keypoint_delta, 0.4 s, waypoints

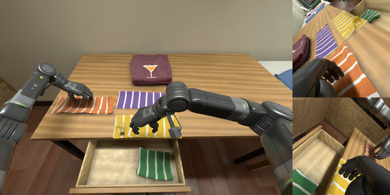R -2 468 220, 4 100 0, -100 4 0, 53, tips 15 12 125, 21 80 126, 4 81 126, -12 81 122, -27 83 110. L -363 538 431, 0 100 0, -100 0 0, 53, tips 15 -13 125, 21 -81 125, 4 -81 125, -12 -81 122, -28 -83 109. Base. Head 0 46. Camera 1376, 0 76 65, 100 0 0

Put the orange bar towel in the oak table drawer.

R521499561495504500486498500t500500500i500500500m500500500r500500500l500500500 L500514500505500500496500500t500500500i500500500m500500500r500500500l500500500 B500500500
